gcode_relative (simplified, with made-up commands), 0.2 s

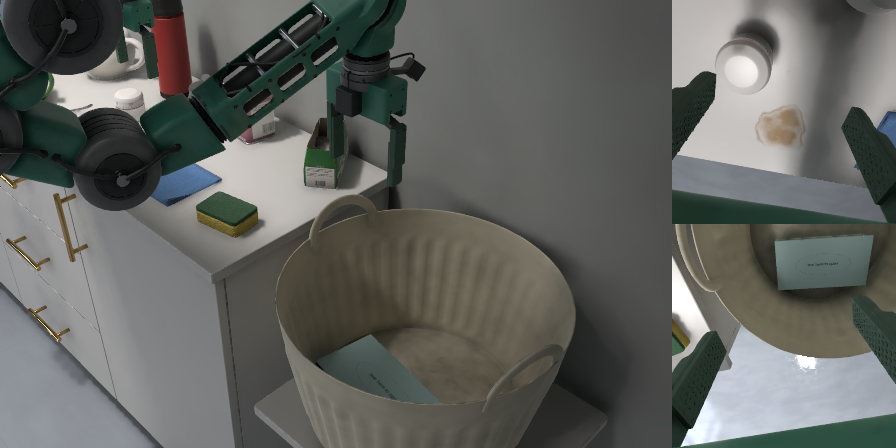R 356 -355 1005, 0 0 -100, 1 -100 0, 104. L 399 338 937, 0 0 -100, 0 -100 0, 104. Camera -343 -1004 1562, 57 58 -57, 71 -70 0

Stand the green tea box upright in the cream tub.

T1 G91 G1 X16.2 Y26.8 Z-5.4 A0.0 B0.1 C2.8 S104.0
